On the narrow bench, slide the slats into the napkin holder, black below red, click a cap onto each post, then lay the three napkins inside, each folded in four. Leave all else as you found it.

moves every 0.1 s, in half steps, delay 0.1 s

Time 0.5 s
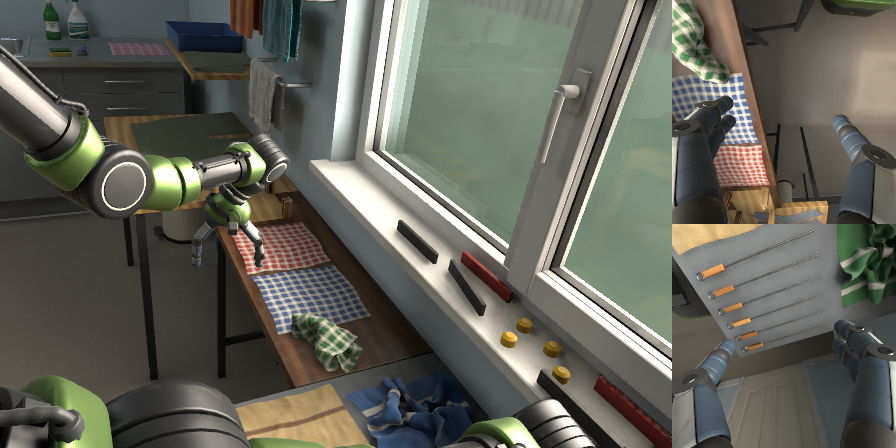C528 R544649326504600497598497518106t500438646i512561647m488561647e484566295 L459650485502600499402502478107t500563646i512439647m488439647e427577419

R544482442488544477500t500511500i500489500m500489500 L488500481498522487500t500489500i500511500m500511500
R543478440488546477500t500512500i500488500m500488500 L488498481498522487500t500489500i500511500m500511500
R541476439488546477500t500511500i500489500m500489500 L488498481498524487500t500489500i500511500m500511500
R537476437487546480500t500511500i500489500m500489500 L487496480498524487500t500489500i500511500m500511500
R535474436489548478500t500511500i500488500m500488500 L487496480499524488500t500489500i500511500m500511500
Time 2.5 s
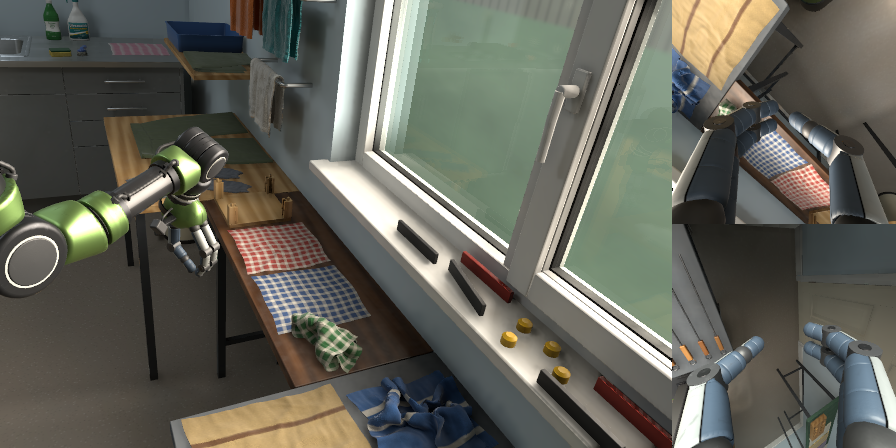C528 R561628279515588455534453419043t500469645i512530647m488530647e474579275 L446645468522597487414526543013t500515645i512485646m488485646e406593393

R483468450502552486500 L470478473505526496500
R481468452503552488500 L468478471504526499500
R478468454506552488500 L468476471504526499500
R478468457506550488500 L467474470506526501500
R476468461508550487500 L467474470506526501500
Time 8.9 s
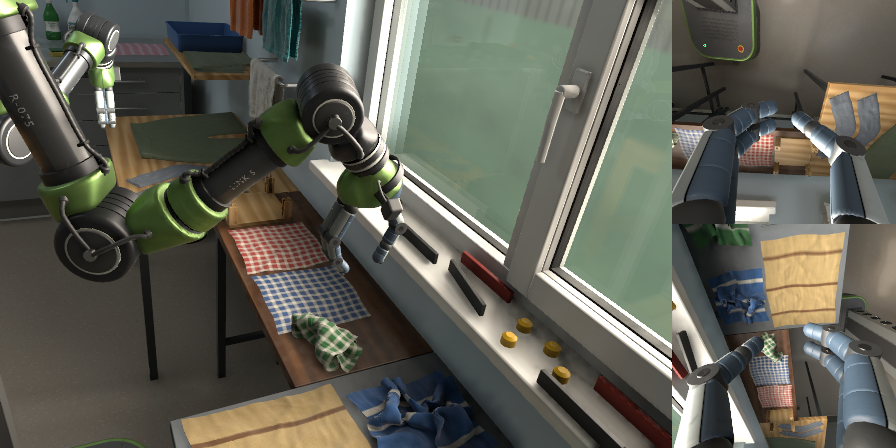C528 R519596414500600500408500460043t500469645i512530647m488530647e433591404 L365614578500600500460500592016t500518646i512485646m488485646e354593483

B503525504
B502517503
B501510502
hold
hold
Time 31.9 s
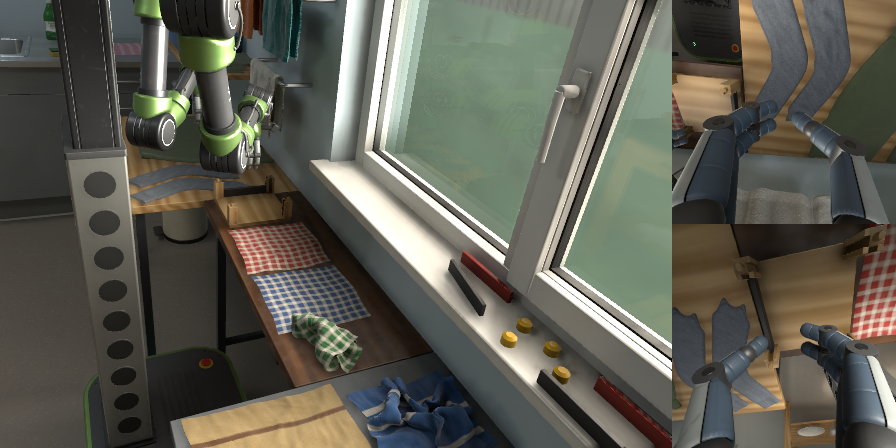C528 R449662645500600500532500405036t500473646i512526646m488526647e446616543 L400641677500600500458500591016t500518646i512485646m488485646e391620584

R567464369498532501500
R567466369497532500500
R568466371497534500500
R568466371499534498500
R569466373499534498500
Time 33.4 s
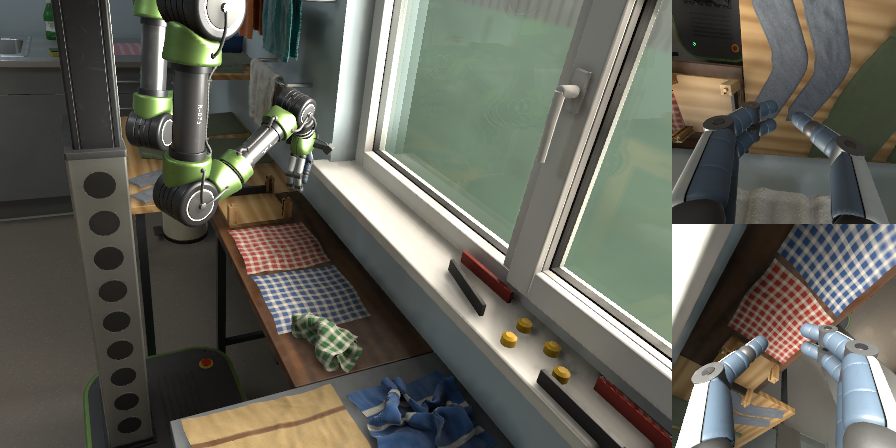C528 R493643573500600501465501406036t500473646i512526646m488526647e434622496 L400641677500600500458500591016t500518646i512485646m488485646e391621584

R588480381497536500500
R588480381497536500500
R588480381499536498500
R588482381499536498500
R588480381499536498500
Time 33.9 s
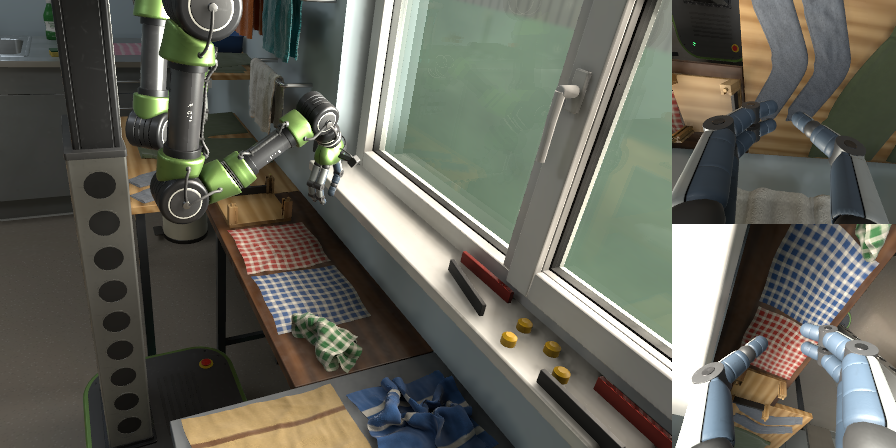C528 R510639550499600501443500418036t500473646i512526646m488526647e431622500 L400641677500600500458500591016t500518646i512485646m488485646e391621584

R590482380497536500500
R591482381497536500500
R591482381497536500500
R593482385499534498500
R596484385499534498500
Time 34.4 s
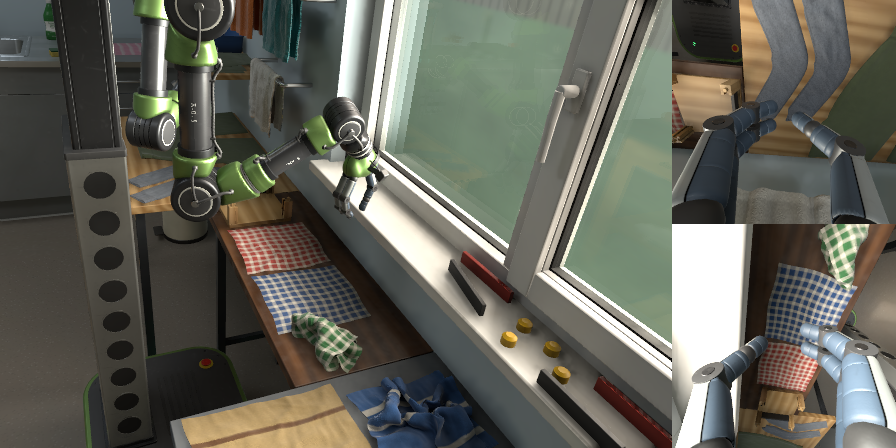C528 R527636527500600500425500434036t500473646i512526646m488526647e440623506 L400641677500600500458500591016t500518646i512485646m488485646e391621584

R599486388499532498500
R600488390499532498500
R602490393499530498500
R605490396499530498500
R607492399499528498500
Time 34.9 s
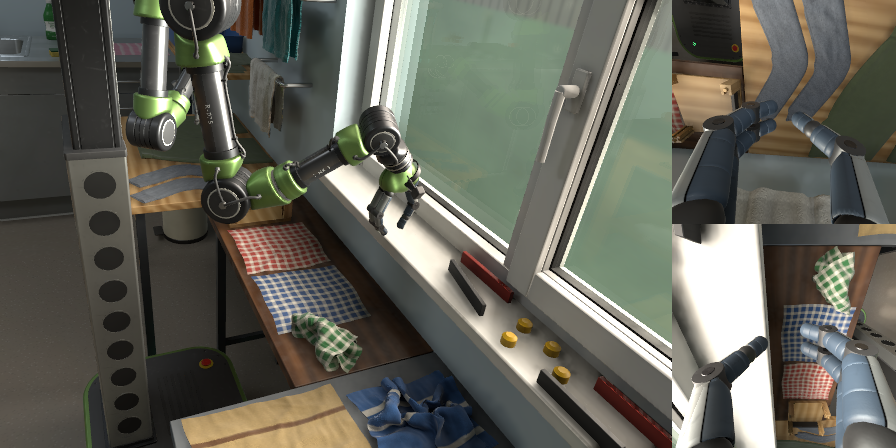C528 R547633506500600501412500452036t500473646i512526646m488526647e458622504 L400641677500600500458500591016t500518646i512485646m488485646e391621584

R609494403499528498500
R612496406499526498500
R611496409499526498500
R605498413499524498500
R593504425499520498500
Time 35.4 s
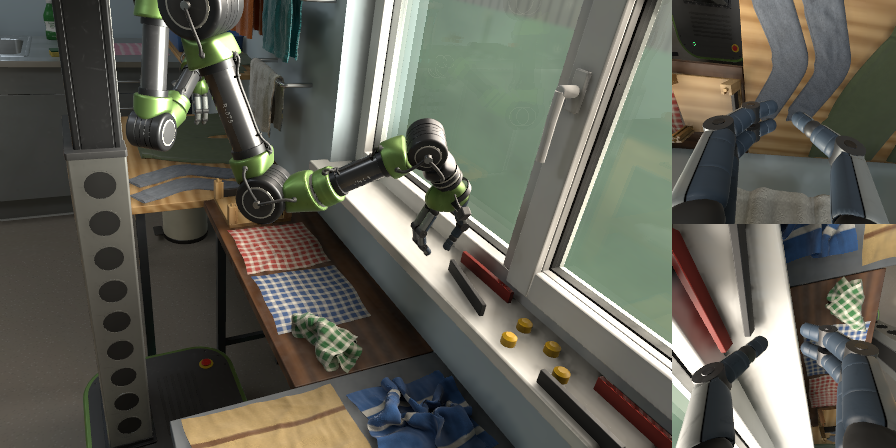C528 R569632487500600501405500469036t500473646i512526646m488526647e478616498 L401641677500600500458500591016t500518646i512485646m488485646e391620584

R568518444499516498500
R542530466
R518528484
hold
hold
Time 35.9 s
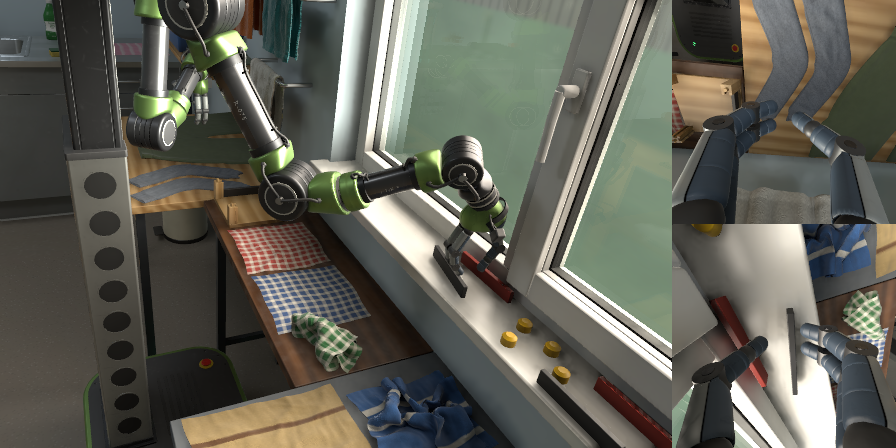C528 R583636476500600500402500479036t500473646i512526646m488526647e488611494 L401641676500600500458500591016t500518646i512485646m488485646e391620584

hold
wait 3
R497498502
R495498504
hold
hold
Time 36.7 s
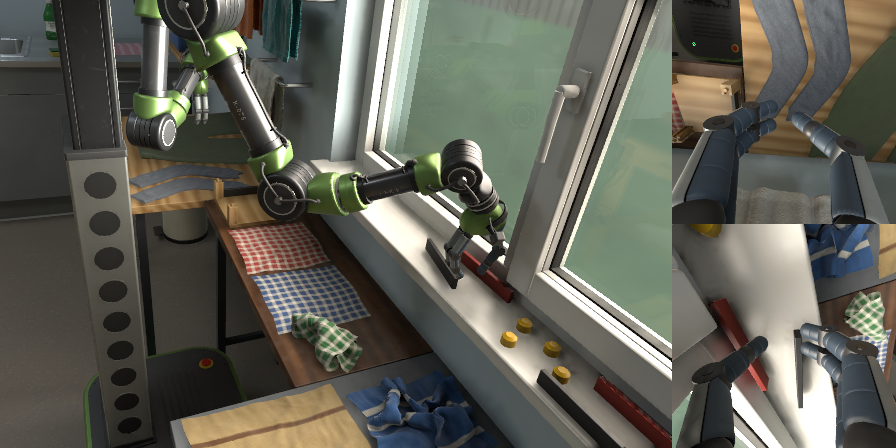C528 R583637476500600500402500479036t500473646i512526646m488526647e487611494 L401641677500600500458500591016t500518646i512485646m488485646e391620584

hold
hold
R493498510t500502500i500499500m500498500
R486498525t500509498i500494499m500494499
R478498544t500503499i500498499m500498499
R472498559t500509497i500492498m500492498
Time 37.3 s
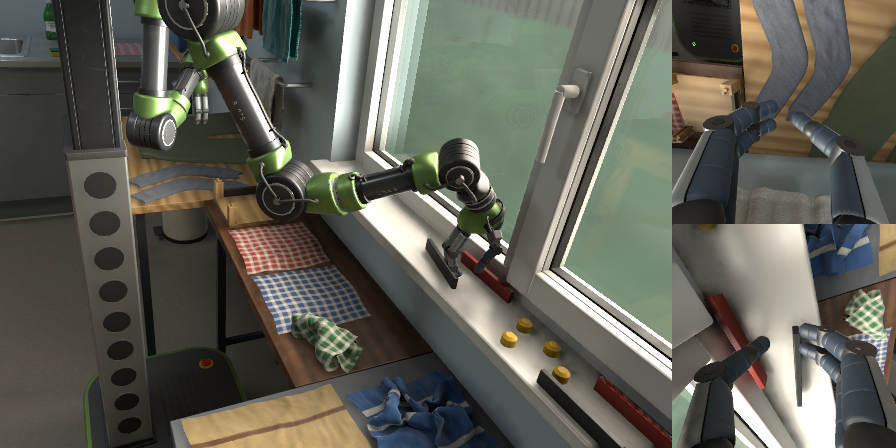C528 R582637478500600500402500479028t500478645i512523646m488523646e486612494 L401641677500600500458500591016t500518646i512485646m488485646e391620584

R469498568498502501500t500497501i500500501m500500501
R467498572m500501501
R469500571
R469508568501500502500
R476524551
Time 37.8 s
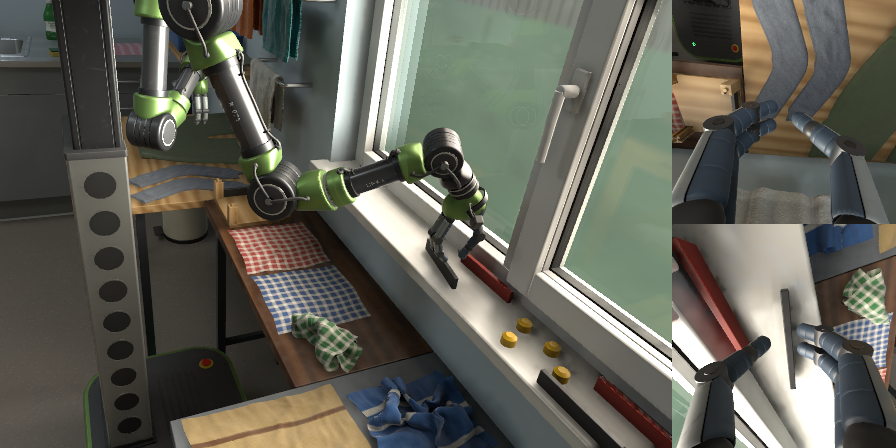C528 R576637491500600499402500480029t500476645i512522647m488522646e481615500 L400641677500600500458500591016t500518646i512485646m488485646e391620584

R482540533
R492542516
R495538506
R498524501
R497514500
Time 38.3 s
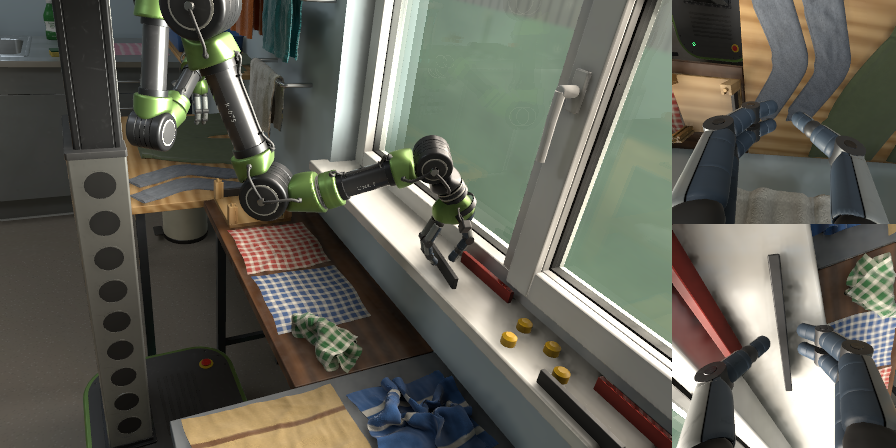C528 R574644497499600500402499479029t500476645i512522647m488523646e476617502 L400641677500600500458500591016t500518646i512485646m488485646e391620584

R497504500
hold
hold
Rt500504500i500495500m500496500
Rt500505500m500495500
Rt500505500i500494500
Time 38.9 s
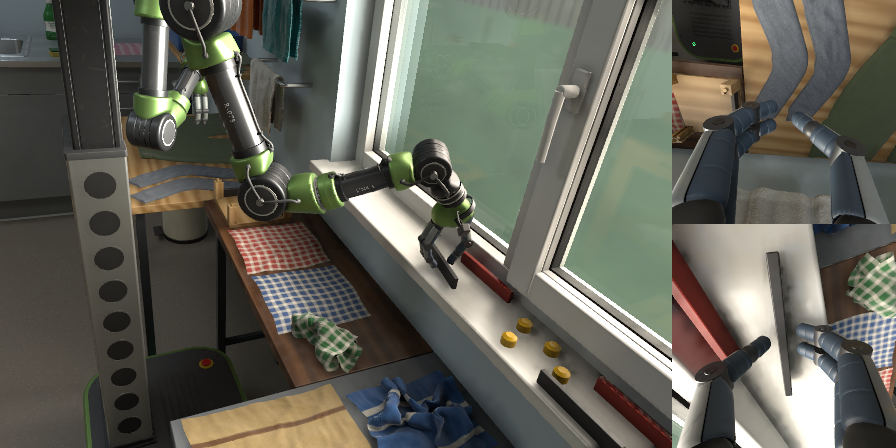C528 R574645497499600500402499479026t500478645i512521647m488521646e475617502 L400641677500600500458500591016t500518646i512485646m488485646e391620584

Rt500505500i500494500m500495500
Rt500505500i500494500m500495500
Rt500505500i500494500m500495500
Rt500505500i500494500m500495500
Rt500505500i500494500m500495500
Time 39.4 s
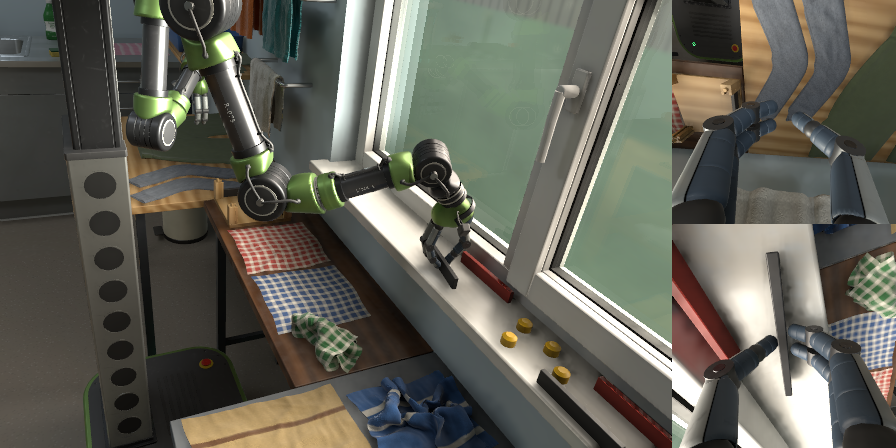C528 R574645497499600500402499479011t500485645i512512647m488514646e475617502 L400641677500600500458500591016t500518646i512485646m488485646e391620584

Rt500502500i500497500m500495500
Rt500499500i500499499m500495500
Rt500507497i500493497m500496498
Rt500520491i500484493m500488494
Rt500530482i500477488m500480489
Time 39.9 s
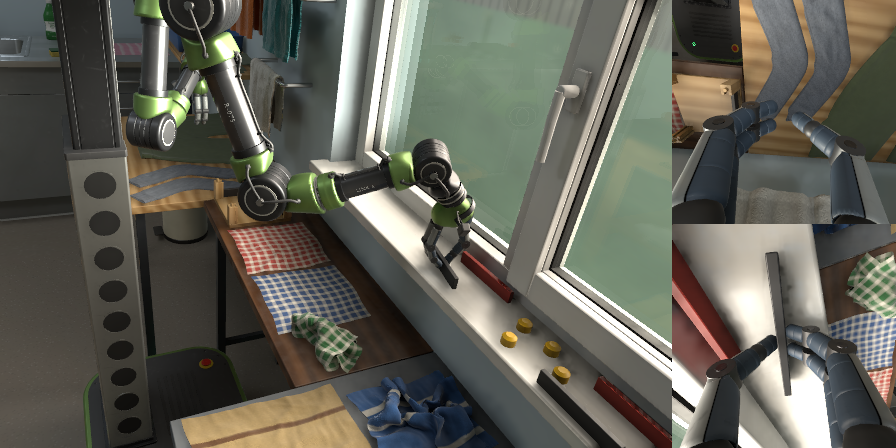C528 R574645497499600500402499479006t500487646i512510647m488510647e475617502 L400641677500600500458500591016t500518646i512485646m488485646e391620584

Rt500531481i500475487m500477488
Rt500529482i500474486m500477487
Rm500476487
Rt500528483
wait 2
R497476500
R491456502499498498500
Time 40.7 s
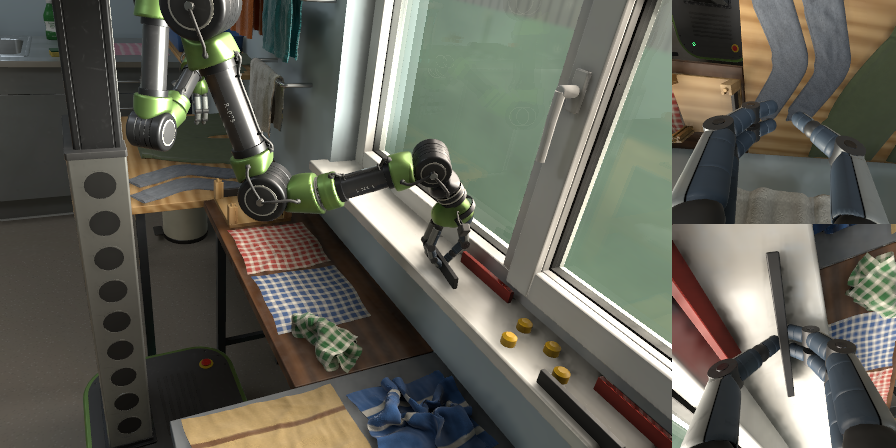C528 R574645497499600500402499479003t500489644i512509647m488510646e475617502 L400641677500600500458500591016t500518646i512485646m488485646e391620584

R465442514500490497500
R430444527502480499500
R398460541500470500500
R379476549500462500500
R370490553500460500500
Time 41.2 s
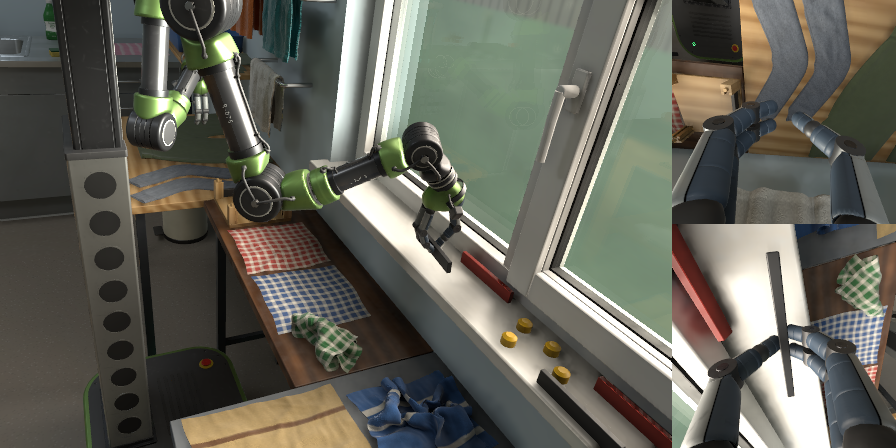C528 R566637500501600500404501472003t500489644i512509647m488510646e471619503 L401641677500600500458500591016t500518646i512485646m488485646e391620584

R365496554501458502500
R367500555501458502500
R366502558500456503500
R371506565500456503500
R374508572500454503500
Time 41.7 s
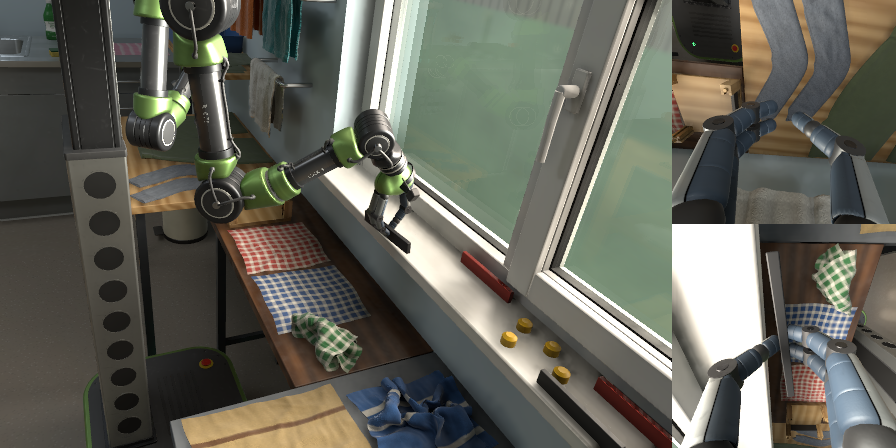C528 R540636510501600500416501446003t500489644i512509647m488510646e450623506 L400641677500600500458500591016t500518646i512485646m488485646e391620584

R383512581501454502500
R389518589500454503500
R398522597500454503500
R407526603500454503500
R415530609500452503500
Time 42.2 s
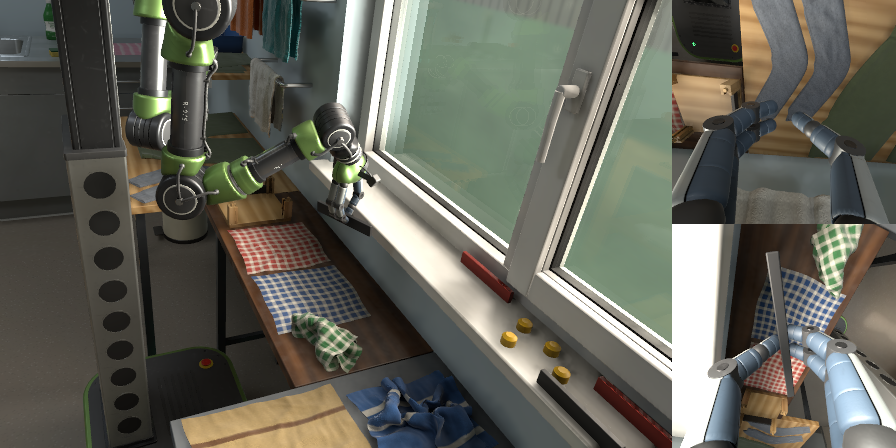C528 R518639526500600499436499423003t500489644i512509647m488510646e431622505 L400641677500600500458500591016t500518646i512485646m488485646e391621584

R420534613498452501500
R424536615498452501500
R425536617498454501500
R425536617500454503500
R426534618500454503500
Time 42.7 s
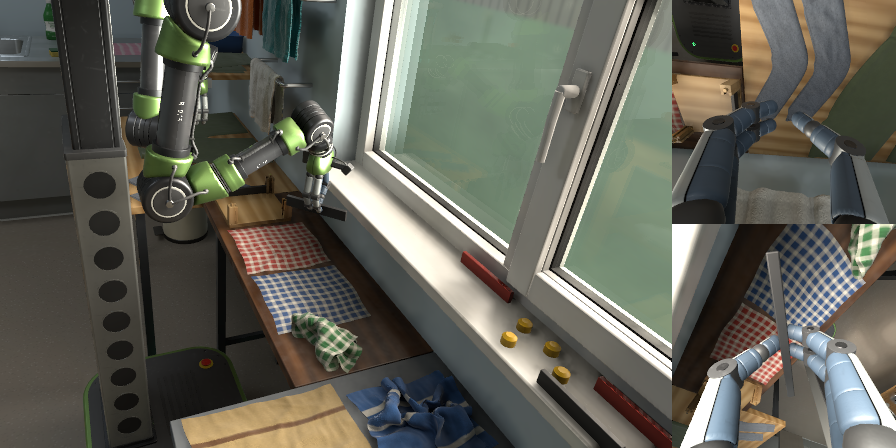C528 R502645548500600496464496407003t500489644i512509647m488510646e425621497 L400641677500600500458500591016t500518646i512485646m488485646e391621584

R426534618500452503500
R426534618498452501500t500527484m500475486
R425536619498452501500
R426536621500454500500
R426536621500454500500
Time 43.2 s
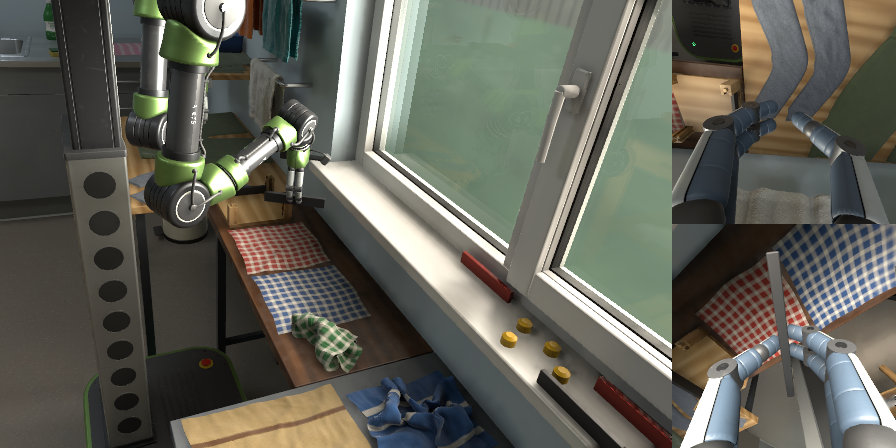C528 R487652571500600494495494400003t500489644i512509647m488510646e433622494 L400641677500600500458500591016t500518646i512485646m488485646e391621584

R426536621498454501500
R427536620498456501500
R430540620500460503500
R435546619501466502500
R438552617501472502500
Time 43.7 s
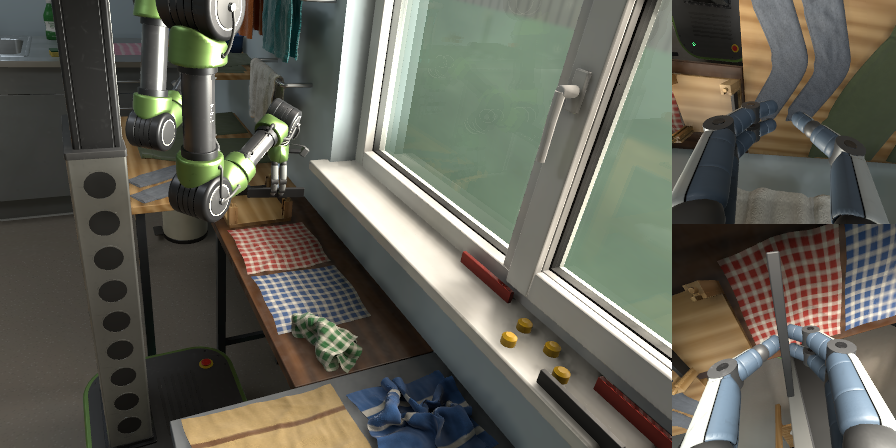C528 R473659594502600493526492404003t500489644i512509647m488510646e442623504 L400641677500600500458500591016t500518646i512485646m488485646e391621584

R446554611501478502500
R453554600501484502500
R467552572501490502500
R479548546
R490536520
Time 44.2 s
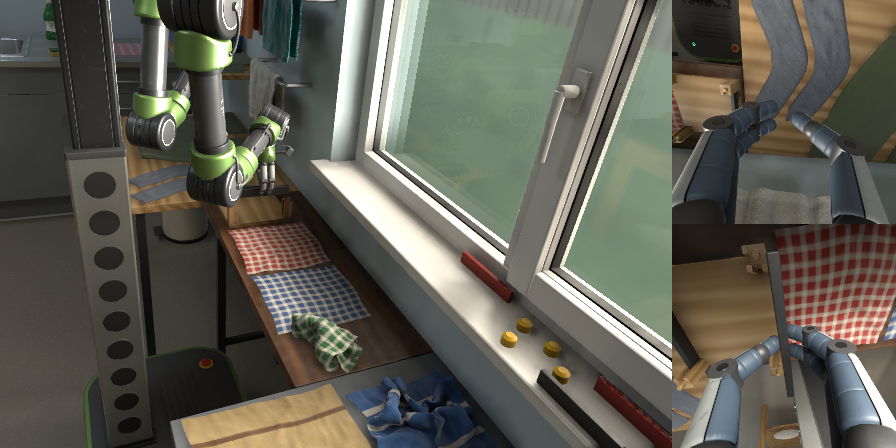C528 R462670614503600493540492409003t500489644i512509647m488510646e446622519 L400641677500600500458500591016t500518646i512485646m488485646e391620584

hold
hold
hold
hold
hold
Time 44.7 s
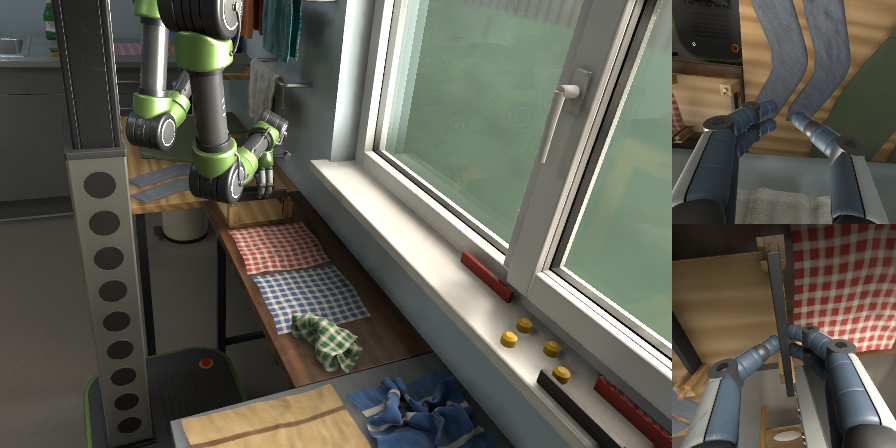C528 R461674617502600493541493409003t500489644i512509647m488510646e447622521 L400641677500600500458500591016t500518646i512485646m488485646e391621584

hold
R500498497
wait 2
R499502496
R498506497
R498510497
R496512498
R496510498
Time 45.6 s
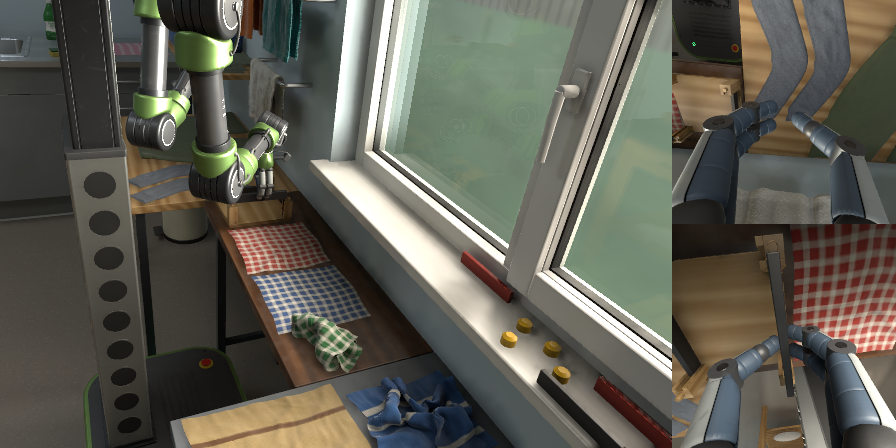C528 R461675617502600493541493409003t500489644i512509647m488510646e447622521 L400641677500600500458500591016t500518646i512485646m488485646e391621584

hold
hold
Rt500526485m500475485
hold
hold
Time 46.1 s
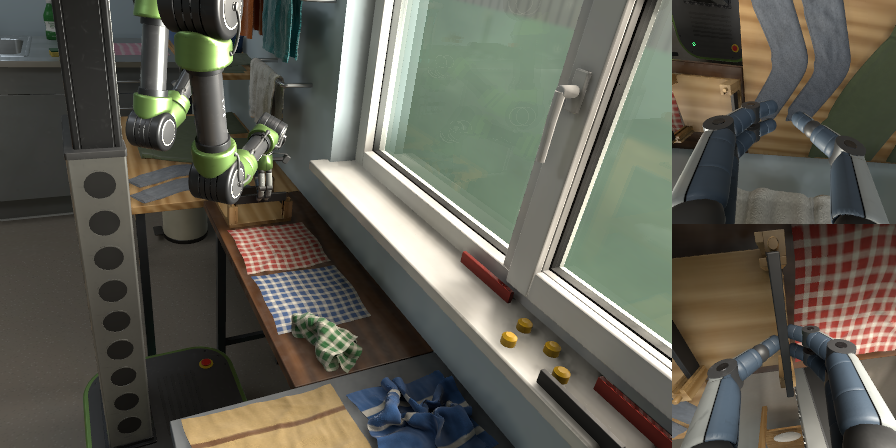C528 R461677617502600493541493409003t500489644i512509647m488510646e446622521 L400641677500600500458500591016t500518646i512485646m488485646e391621584

R499500498502500499500
R497500500
R496502498503502500500
R496504498
R498508497
R499510498
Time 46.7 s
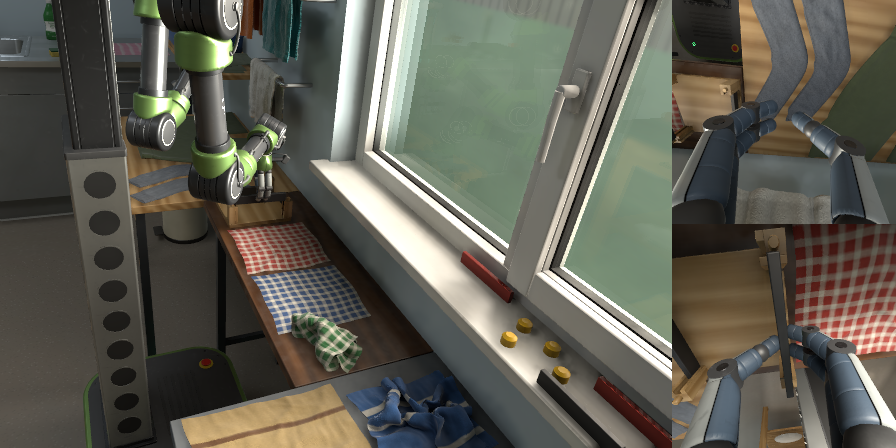C528 R460677617502600494540494409003t500489644i512509647m488510646e446622520 L400641677500600500458500591016t500518646i512485646m488485646e391621584

R499512498
R499514498
R499514498
R499516498
R499516498
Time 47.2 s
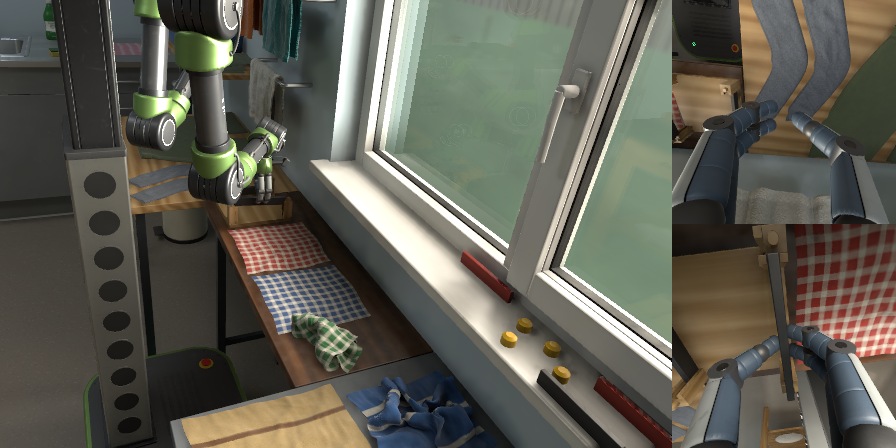C528 R460680617502600494540494409003t500489644i512509647m488510645e446622520 L400641677500600500458500591016t500518646i512485646m488485646e391620584

R499516498
R499516498
R498516497
R498516497i500473485m500475487
R496516498
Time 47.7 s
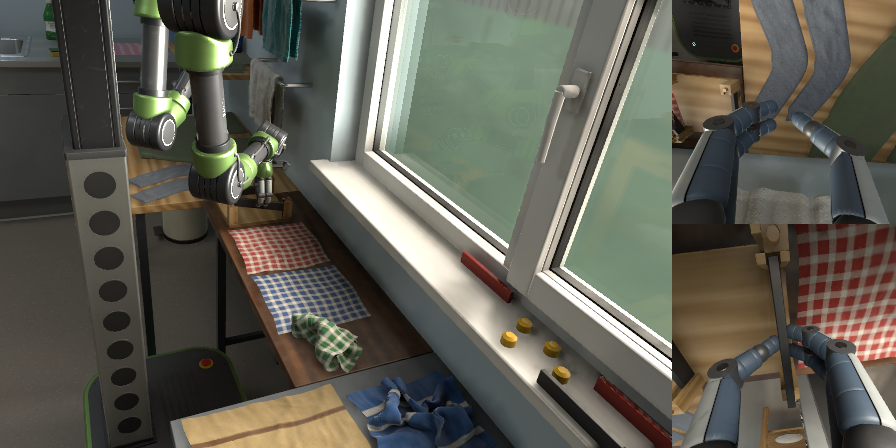C528 R461683617502600494540494409003t500489644i512509647m488510645e446622521 L400641677500600500458500591016t500518646i512485646m488485646e391620584

R496516498
R499516498
R499516498
R499516498
R499514498
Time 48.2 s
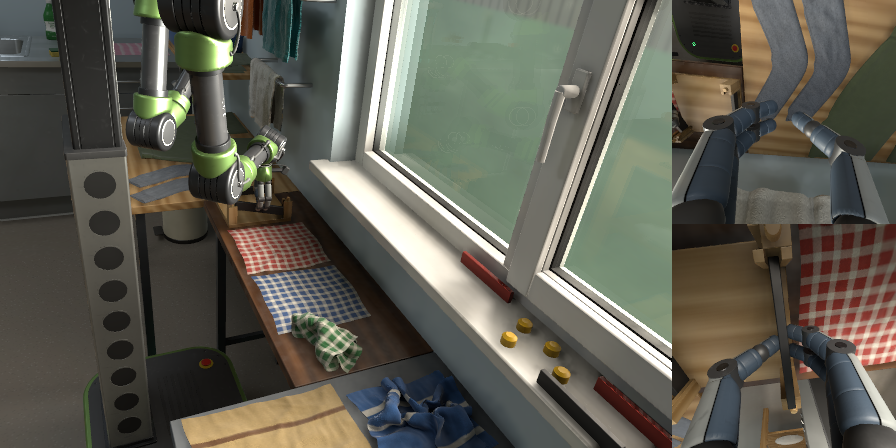C528 R460686617502600494540494409003t500489644i512509647m488510645e446622521 L400641677500600500458500591016t500518646i512485646m488485646e391621584

R499514498
R499514498
R499516498
R499516498
R499516498
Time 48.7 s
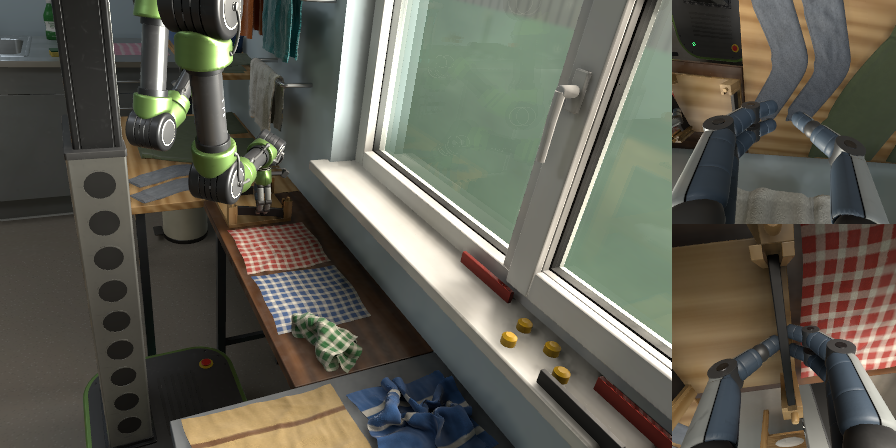C528 R460689617502600494540494409003t500489644i512509647m488510646e446622521 L400641677500600500458500591016t500518646i512485646m488485646e391620584

R499518498
R499518498
R500518500
R500516500
R499498498500500500500
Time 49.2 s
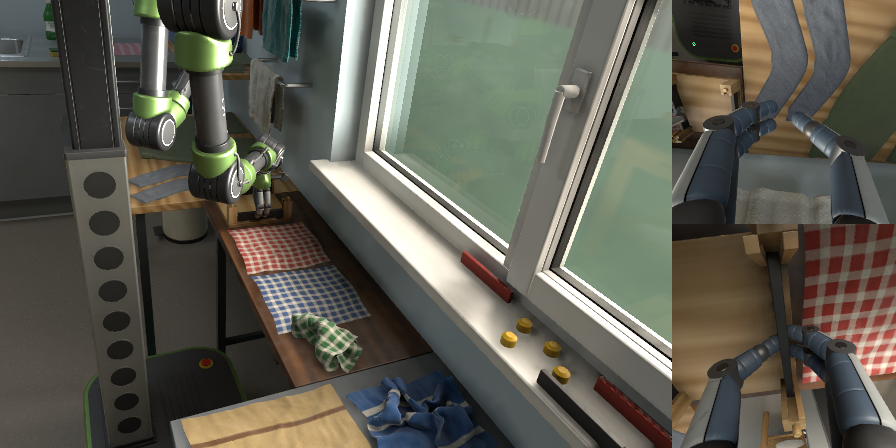C528 R460692617503600494540494409003t500489644i512509647m488510646e446622521 L400641677500600500458500591016t500518646i512485646m488485646e391620584

R500498497
hold
hold
hold
hold
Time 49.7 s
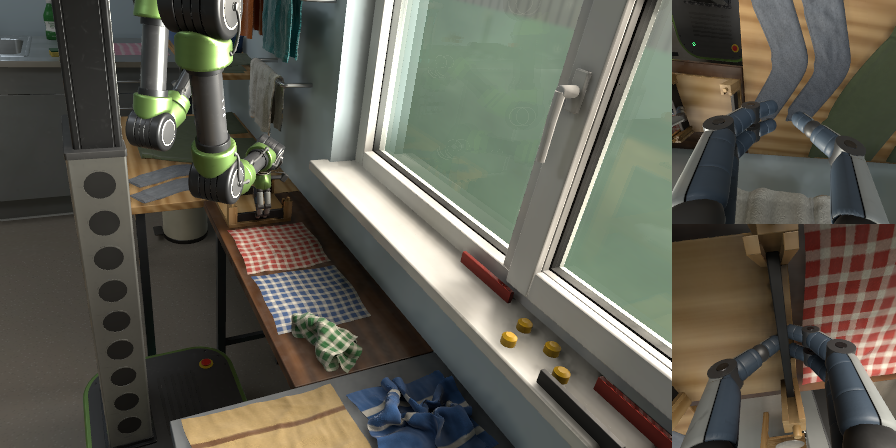C528 R460692617503600494540494408003t500489644i512509647m488510646e446622521 L400641677500600500458500591016t500518646i512485646m488485646e391621584

Rt500523488i500475486m500477487
Rt500511495i500488495m500489495
Rt500499500i500501500m500501500
Rt500499500i500502500m500502500
Rt500498500i500503500m500503500
Rt500497500i500503500m500503500
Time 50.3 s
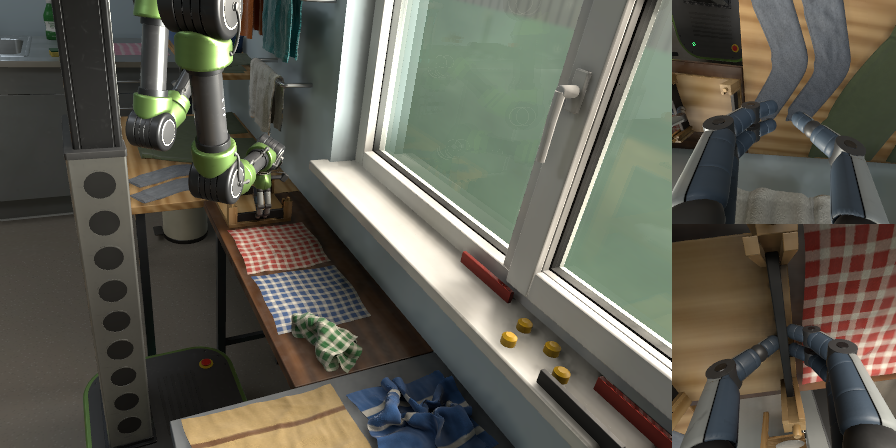C528 R460692617503600494540494408007t500487645i512511647m488512646e446622521 L400641677500600500458500591016t500518646i512485646m488485646e391621584

Rt500490500i500512499m500509500
Rt500486501i500514500m500512501
Rt500490501
Ri500506500m500507500
hold
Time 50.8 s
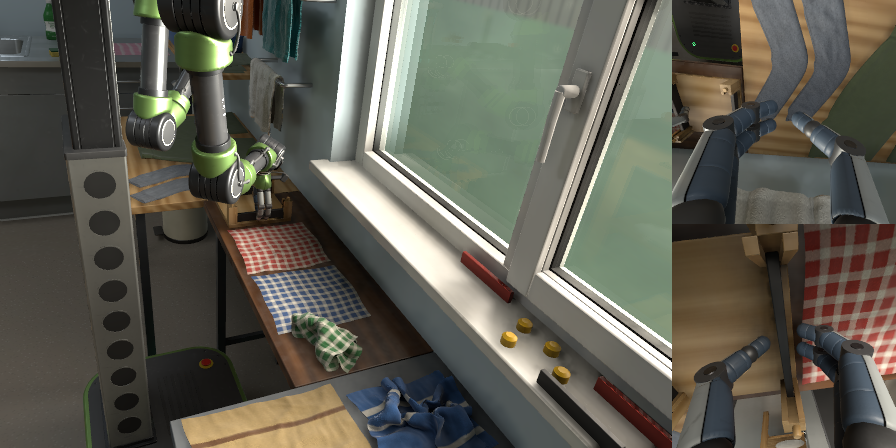C528 R460692617503600494540494409032t500475645i512524647m488523647e446622521 L400641677500600500458500591016t500518646i512485646m488485646e391621584

Rt500499500
hold
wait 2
R499494498 L499494498
R499482498e501482502 L499480498e500482500
R499464498e501464502 L499462498e500464500
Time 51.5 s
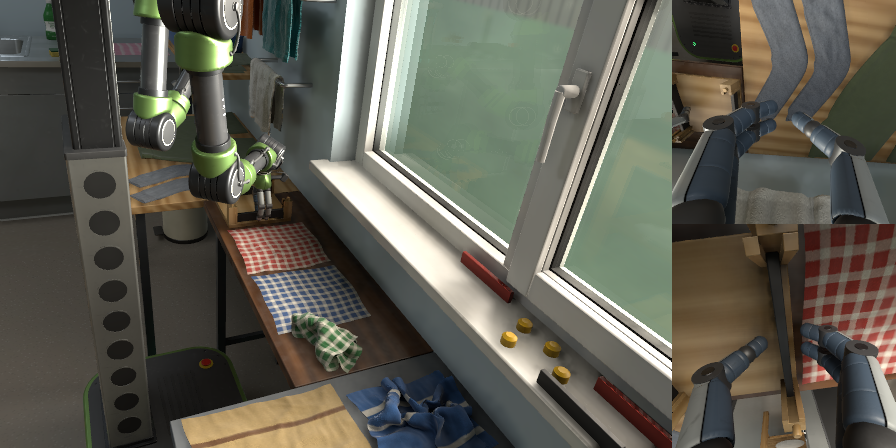C528 R460692617503600494540494409036t500473646i512526647m488526646e446622521 L400641677500600500458500591016t500518646i512485646m488485646e391621584

R499444498e501448502 L498444497e500448500
R499430498e500442500 L498430497e501444504
R499430498e500442500 L499432496e501442504
R499434498e500442500 L500434497e501442504
R499442498e501442502 L500440497e500442500
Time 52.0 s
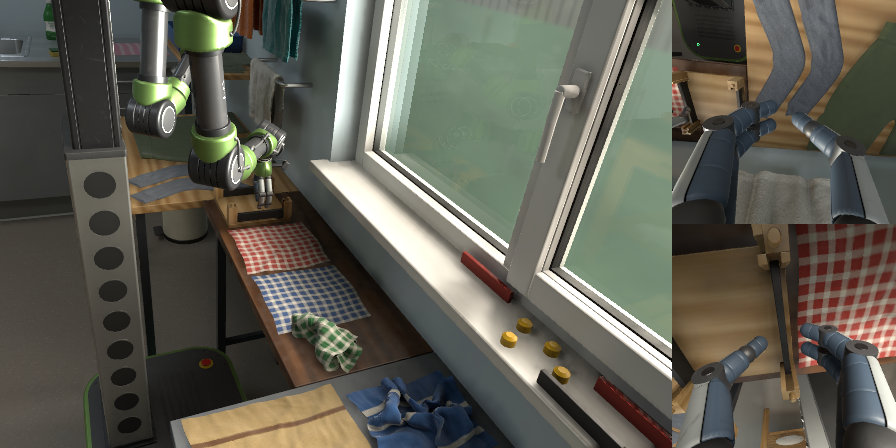C528 R460680617503600494540494408036t500473646i512526647m488526646e446613521 L400630677500600500458500591016t500518646i512485646m488485646e391612585

R499444498e501442502 L499442498e500442500
R500444497e501442502 L499442498e500442500
R500442497e500442500 L499442498e500442500
R500448497e501442502 L499448498e499442496
R498462497e501450502 L498462497e498448494
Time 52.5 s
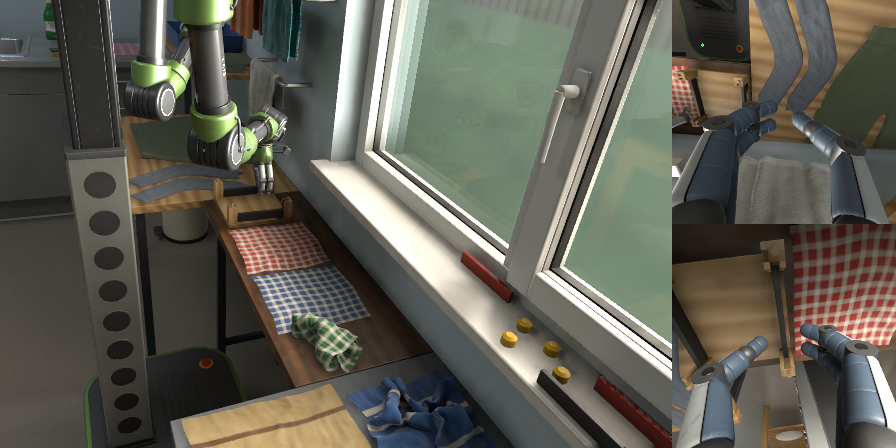C528 R460669617503600494540494409036t500473646i512526647m488526646e446602521 L400618677500600500458500591016t500518646i512485646m488485646e391601585

hold
hold
R499496498
hold
hold
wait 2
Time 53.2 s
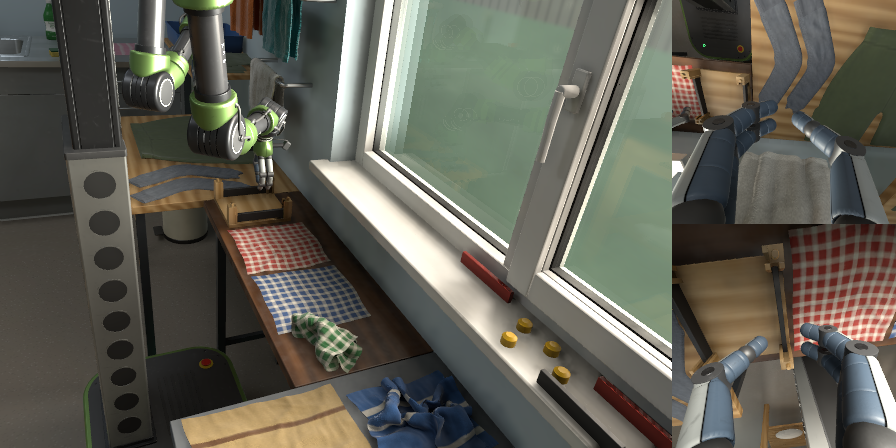C528 R460666617503600494540494409036t500473646i512526647m488526646e446596521 L400615677500600500458500591016t500518646i512485646m488485646e391594584

B502494500
B506482500
B511468499
L509494488 B515456499
B519447498
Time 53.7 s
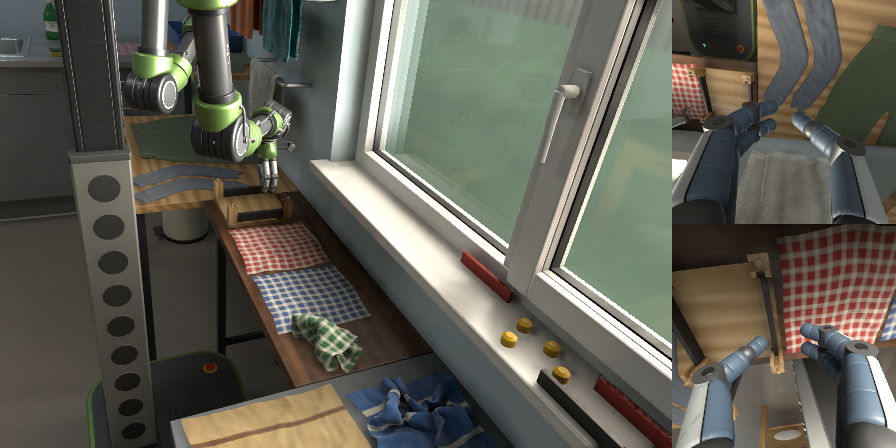C528 R466666612503600494540493408036t500473646i512526647m488526646e451596516 L405616671500600499458501591016t500518646i512485646m488485646e396594579

B521441498
B521439498
B520442499
B519448499
B516456499
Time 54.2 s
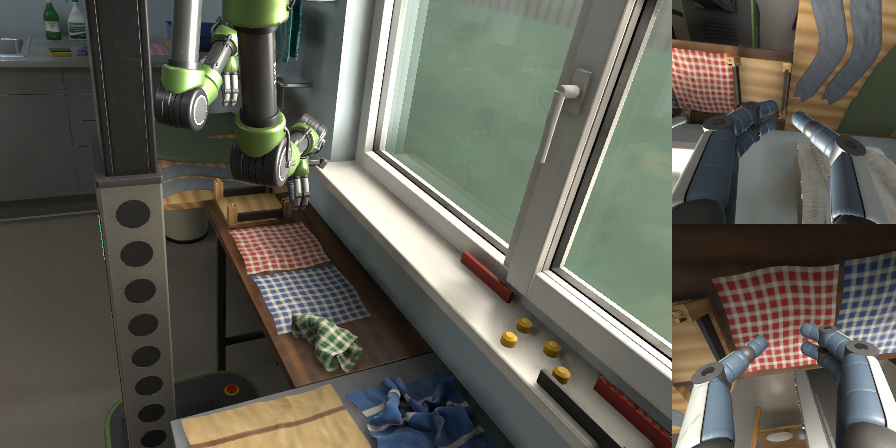C528 R490666587502600495539494408036t500473646i512526647m488526646e473596494 L431615647500600500458500591016t500518646i512485646m488485646e418594557

B511467499
B506481499
hold
hold
hold
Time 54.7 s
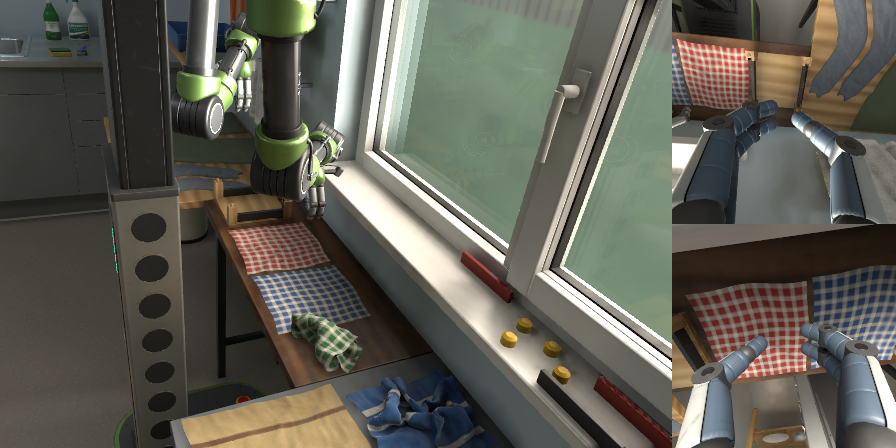C528 R499666577502600495539494408036t500473646i512526647m488526646e484596482 L440615637500600500459500591016t500518646i512485646m488485646e429594545

hold
hold
hold
hold
hold
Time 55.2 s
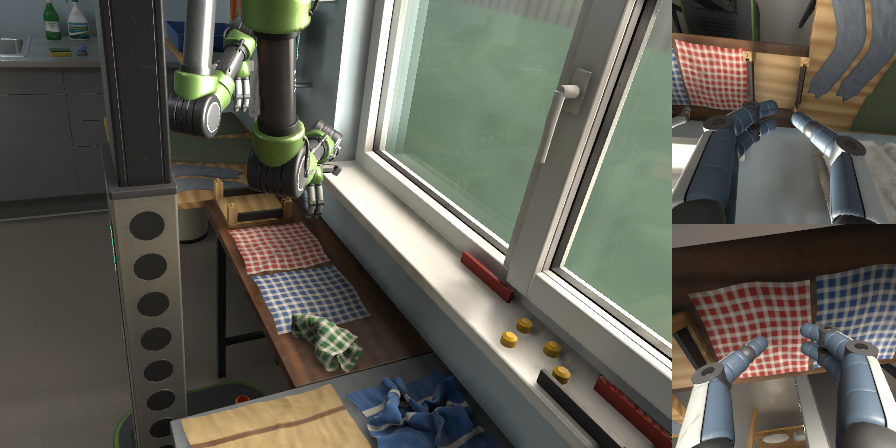C528 R498666578502600494539494408036t500473646i512526647m488526646e483596483 L439615639500600500459500591016t500518646i512485646m488485646e428594546

hold
hold
R498496491500494493500
R504492479498490487500
R518486451496480478500
